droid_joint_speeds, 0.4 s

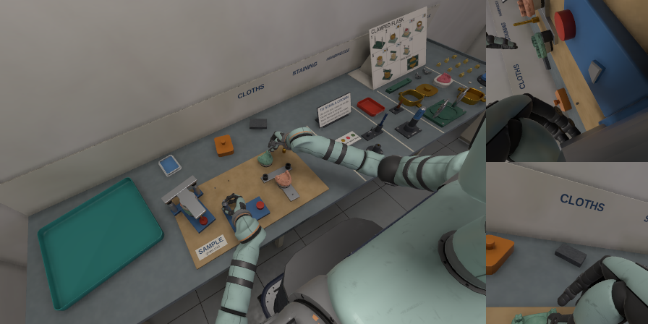R joints 29 20 -33 90 25 -78 106, 550 -115 105, 25 40 -88, 86 -52 0, 5, tips 13 27 104, 13 52 105, 6 37 62. L joints 4 23 -40 106 -17 -55 5, 441 153 66, 68 50 -54, -59 80 0, 15, tips 13 -25 104, 20 -52 105, 5 -53 105. Torso joints 395. Base. Camera 63 234 827, 54 -25 -80, -50 -86 -8

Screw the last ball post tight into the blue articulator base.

[0.00, 0.00, 0.00, 0.00, 0.00, 0.00, 0.00, 0.94, 0.000, 0.000, 0.000, 0.000, 0.000, 0.000, 0.000, 0.000, 0.000, 0.12, 0.41, -0.16, 0.07, 0.24, 0.44, -0.19, 1.00, 0.001, 0.001, 0.003, -0.003, 0.003, -0.001, 0.000, 0.000, 0.000, 0.000, 0.000, 0.000, 0.000]
